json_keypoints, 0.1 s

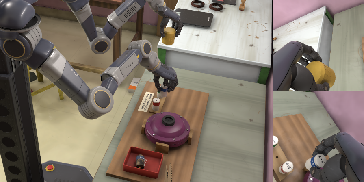R 500 128 161, 0 0 -100, 91 41 0, 21, tips 16 28 124, 24 64 125, 6 65 125, -9 41 57, -21 41 52. L 479 420 252, 0 0 -100, -89 -46 0, 50, tips 15 -13 124, 21 -76 126, 4 -80 125, -13 -76 121, -27 -75 109. Base. Camera 599 -1160 1123, -13 78 -61, 98 19 4
{"right": {"points": [499.1, 127.7, 280.9, 480.7, 119.5, 160.8, 518.4, 136.5, 161.0], "thumb": [15.5, 28.4, 123.9], "index": [24.3, 64.5, 125.4], "middle": [6.3, 65.1, 125.2], "ring": [-9.5, 41.1, 57.2], "little": [-21.2, 40.7, 51.9]}, "left": {"points": [478.3, 420.0, 371.5, 447.7, 404.0, 251.4, 509.5, 436.4, 251.6], "thumb": [14.9, -13.5, 124.1], "index": [21.3, -76.1, 125.5], "middle": [3.9, -80.5, 125.2], "ring": [-12.6, -75.6, 121.3], "little": [-27.3, -74.9, 109.4]}, "base": [0.0, 0.0, 0.000]}

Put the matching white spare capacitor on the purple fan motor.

{"right": {"points": [515.0, 79.6, 284.3, 503.2, 74.3, 164.2, 527.3, 85.4, 164.3], "thumb": [17.6, 55.0, 113.9], "index": [21.7, 49.2, 120.1], "middle": [5.5, 51.6, 119.1], "ring": [-10.0, 41.6, 56.9], "little": [-21.2, 41.6, 51.4]}, "left": {"points": [478.0, 420.2, 371.7, 454.2, 407.9, 251.6, 502.4, 433.1, 251.8], "thumb": [14.3, -24.6, 123.0], "index": [20.8, -73.3, 125.3], "middle": [4.2, -75.4, 124.3], "ring": [-11.9, -72.6, 121.3], "little": [-27.2, -74.8, 109.4]}}
